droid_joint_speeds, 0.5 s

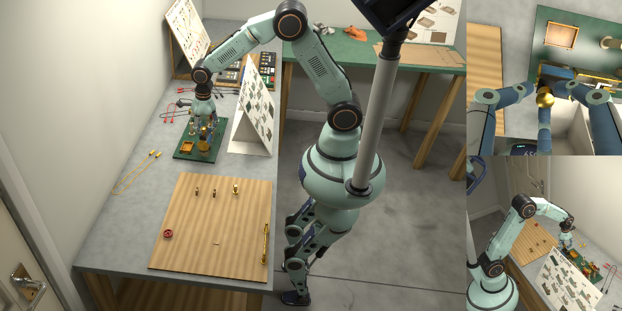R joints 2 27 101 1 47 109, 503 -17 1006, 2 0 -100, -37 -93 -1, 33, tips 0 -25 146, 21 12 147, -21 12 146. Torso joints 314. Base. Camera 266 1120 1853, 8 -76 -65, -99 -12 3

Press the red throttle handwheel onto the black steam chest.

[0.00, -0.05, -0.02, 0.00, 0.06, 0.02, 0.77, 0.000, 0.000, 0.000, 0.000, 0.000, 0.000, 0.000, 0.000, 0.000, 0.000, 0.000, 0.000, 0.000]
